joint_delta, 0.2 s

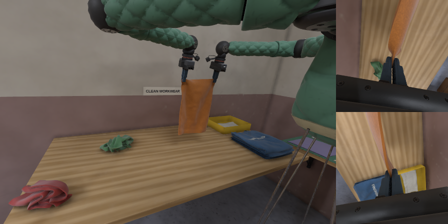R joints 92 39 -94 109 81 -83 -18, 766 -85 468, 17 0 -99, 99 -1 17, 3. L joints 91 44 -92 111 80 -84 -23, 767 159 467, 17 0 -98, -98 0 -17, 4. Torso joints 941. Base. Camera -73 641 531, 87 -40 -28, -40 -91 7

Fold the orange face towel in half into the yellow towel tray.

R499505501502500503498498 L501495499499498498505498 B501471500
